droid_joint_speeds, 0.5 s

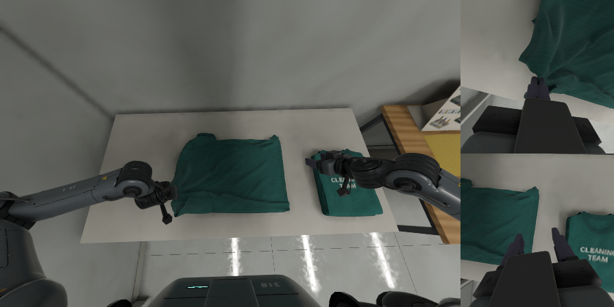R joints 21 90 -39 132 -47 -23 106, 410 -356 275, 49 13 -86, 27 -96 1, 59. L joints 59 58 -86 134 -84 -35 172, 302 243 182, 13 2 -99, 15 -99 0, 3. Torso joints 558. Base. Camera 216 -1 866, 36 -1 -93, -3 -100 0

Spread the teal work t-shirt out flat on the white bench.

[0.01, -0.03, 0.01, -0.01, -0.03, -0.01, 0.00, 0.38, 0.01, 0.01, 0.01, -0.01, 0.00, 0.01, -0.02, 0.98, 0.000, -0.105, -0.092, 0.000]
